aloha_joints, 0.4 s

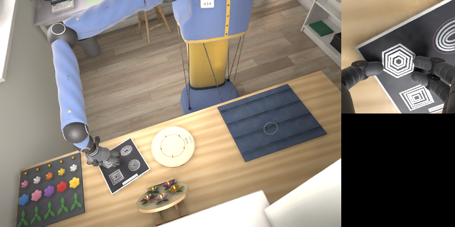R joints 98 60 -117 76 -71 9 17, 783 -662 795, -1 1 -100, 0 100 1, 50, tips 0 -37 161, 15 35 163, -15 35 162. Torso joints 660. Base. Camera 1193 -225 1848, -53 -7 -84, 7 99 -13
[1.704, 1.054, -2.040, 1.332, -1.243, 0.155, 0.290, 0.33, 0.000, -0.037, 0.161, 0.015, 0.035, 0.163, -0.015, 0.035, 0.162, 0.660, 0.000, 0.000, 0.000]

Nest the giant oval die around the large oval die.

[1.707, 1.055, -2.038, 1.336, -1.247, 0.154, 0.291, 0.34, 0.000, -0.038, 0.161, 0.015, 0.036, 0.164, -0.015, 0.036, 0.163, 0.660, 0.000, 0.000, 0.000]
